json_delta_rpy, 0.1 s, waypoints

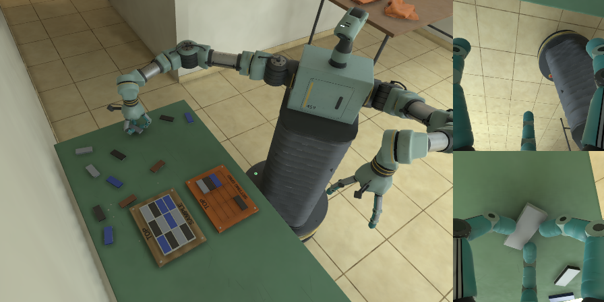R 291 -749 816, 0 0 -100, -98 18 0, 30, tips 0 -25 132, 18 13 132, -18 12 132. L 533 129 1077, 0 0 -100, 0 -100 0, 142, tips 0 82 147, 71 -41 147, -71 -41 147. Base. Camera 1123 -160 1830, -64 -13 -76, -29 95 8

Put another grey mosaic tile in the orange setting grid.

{"right": {"position": {"x": 16.0, "y": 46.1, "z": 26.6}, "rotation": {"roll": 0.1, "pitch": -0.3, "yaw": -0.5}, "grip": 0.11, "thumb": {"thumb_x": 0.0, "thumb_y": 3.6, "thumb_z": -1.6}, "index": {"index_x": -1.3, "index_y": -2.4, "index_z": -1.2}, "middle": {"middle_x": 1.1, "middle_y": -3.2, "middle_z": -1.1}}, "left": {"position": {"x": 0.0, "y": 0.9, "z": 0.0}}, "base": {"forward": -0.1, "left": -0.3, "turn_left": 0.1}}
